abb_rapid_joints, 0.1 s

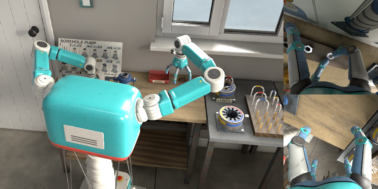R joints 94 81 -70 105 -72 96 -37, 447 -338 237, 1 1 -100, -13 -99 -1, 123, tips 0 -69 122, 69 0 123, 0 68 123, -67 0 123. L joints 89 55 -95 110 -92 66 56, 428 193 7, -1 -1 -100, 95 -30 0, 15, tips 0 14 111, 94 0 111, 0 -14 111, -96 0 108. Torso joints 323. Camera -933 -469 1247, 74 18 -65, 25 -97 2
T_ROB_R: MoveAbsJ [94.3,81.3,-69.9,105.1,-72.2,96.1,-36.5], vmax, fine, tool0;
T_ROB_R: g_MoveTo 123.1;
T_ROB_R: Set_thumb [0.0,-68.9,122.4];
T_ROB_R: Set_index [69.4,0.0,123.3];
T_ROB_R: Set_middle [0.0,67.6,123.5];
T_ROB_R: Set_ring [-67.4,0.0,123.2];
T_ROB_L: MoveAbsJ [88.6,54.9,-95.3,110.4,-92.2,66.5,55.9], vmax, fine, tool0;
T_ROB_L: g_MoveTo 14.7;
T_ROB_L: Set_thumb [0.0,14.4,110.7];
T_ROB_L: Set_index [93.8,0.0,110.7];
T_ROB_L: Set_middle [0.0,-13.7,110.9];
T_ROB_L: Set_ring [-96.0,0.0,108.3];
Set_torso [323.3];

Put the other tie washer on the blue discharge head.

T_ROB_R: Set_thumb [0.0,-68.8,122.5];
T_ROB_R: Set_index [68.7,0.0,123.2];
T_ROB_R: Set_middle [0.0,67.7,123.4];
T_ROB_R: Set_ring [-67.9,0.0,123.1];
T_ROB_L: MoveAbsJ [88.5,54.9,-95.4,110.3,-92.3,66.4,55.9], vmax, fine, tool0;
T_ROB_L: g_MoveTo 0.0;
T_ROB_L: Set_thumb [0.0,11.4,108.7];
T_ROB_L: Set_index [91.8,0.0,111.7];
T_ROB_L: Set_middle [0.0,-8.8,107.9];
T_ROB_L: Set_ring [-93.0,0.0,111.3];
